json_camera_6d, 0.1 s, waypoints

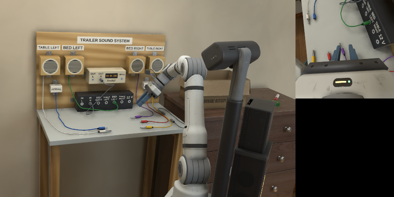R -43 23 1888, -70 71 7, -23 -32 92, 26. Base. Camera 686, 9 -95 -31
{"arm": {"position": [-0.043, 0.023, 1.888], "rotation": [-0.672, -0.629, -0.391, -0.230, -0.324, 0.918], "gripper": 0.026}, "base": [0.000, 0.000, 0.000]}

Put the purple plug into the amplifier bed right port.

{"arm": {"position": [-0.035, 0.033, 1.888], "rotation": [-0.611, -0.612, -0.502, -0.386, -0.323, 0.864], "gripper": 0.026}, "base": [0.000, 0.000, 0.000]}
